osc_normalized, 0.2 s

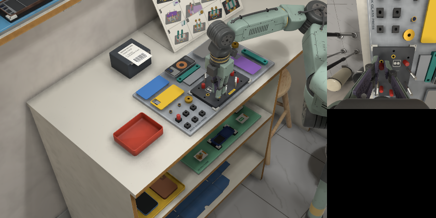R 586 51 916, 0 0 -100, 100 -1 0, 13. Base. Camera -127 984 2080, 50 -46 -73, -72 -69 -5

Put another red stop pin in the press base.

[0.001, -0.008, -0.026, 0.000, 0.000, 0.000, 0.83, 0.000, 0.000, 0.000]
